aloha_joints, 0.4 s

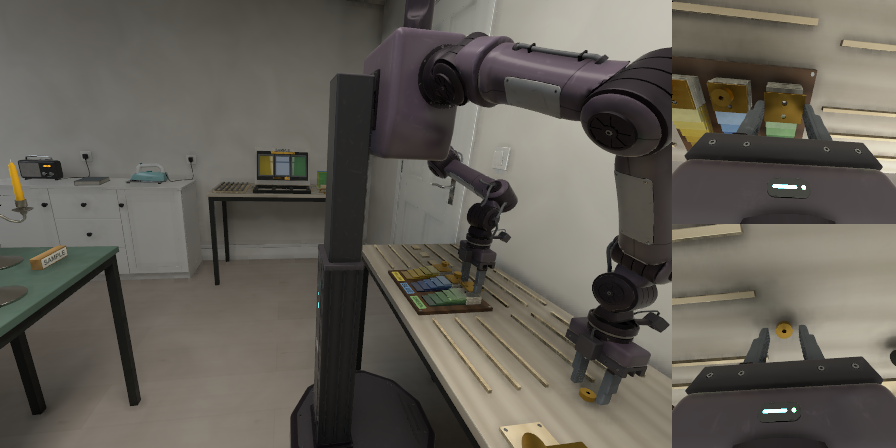R joints 39 74 -88 91 -41 -13 100, 314 -432 30, 0 0 -100, 1 -100 0, 42. L joints 46 2 -95 81 -76 -43 166, 276 -78 67, 0 0 -100, 1 -100 0, 55. Torso joints 885. Base. Camera -266 -824 478, 16 95 -28, 99 -15 4
[0.807, 0.026, -1.653, 1.417, -1.319, -0.743, 2.901, 0.50, 0.674, 1.291, -1.543, 1.580, -0.722, -0.229, 1.749, 0.38, 0.885, 0.000, 0.000, 0.000]

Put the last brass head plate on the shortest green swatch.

[0.789, 0.022, -1.675, 1.368, -1.253, -0.744, 2.840, 0.63, 0.658, 1.261, -1.548, 1.537, -0.697, -0.221, 1.737, 0.12, 0.886, 0.000, 0.000, 0.000]
